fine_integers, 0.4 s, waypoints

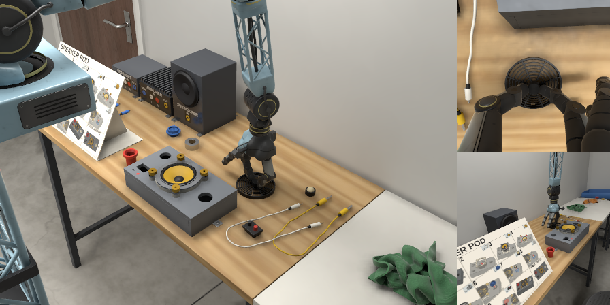R 667 -75 36, 0 2 -100, 0 100 2, 19, tips 0 -22 175, 30 119 162, 0 20 178, -30 119 162. Base. Camera -168 -977 996, 51 64 -58, 78 -62 0
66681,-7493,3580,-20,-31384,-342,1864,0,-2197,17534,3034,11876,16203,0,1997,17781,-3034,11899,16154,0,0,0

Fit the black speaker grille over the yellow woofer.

66497,-7510,5304,-25,-31368,-425,364,0,-998,17110,3034,10608,17046,0,-25,17009,-3034,10623,17003,-2,1,-3
